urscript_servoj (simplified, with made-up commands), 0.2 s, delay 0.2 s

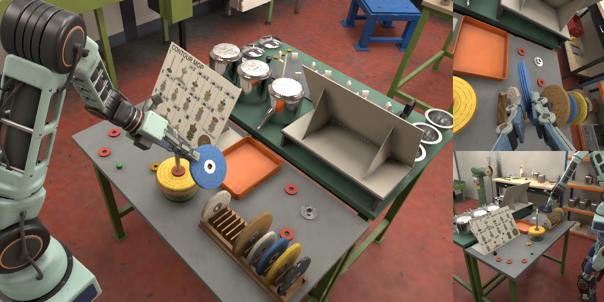R joints 7 25 33 131 -88 57 81, 497 -17 286, 48 -54 -69, 5 -77 64, 11. Torso joints 435. Base. Camera -34 -514 1046, 57 40 -71, 61 -79 4
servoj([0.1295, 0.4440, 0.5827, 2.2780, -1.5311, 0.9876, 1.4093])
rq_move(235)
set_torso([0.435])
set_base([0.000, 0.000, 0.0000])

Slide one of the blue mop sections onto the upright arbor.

servoj([-0.1196, 0.5874, 0.5860, 2.2317, -1.5887, 1.3516, 1.4474])
rq_move(255)
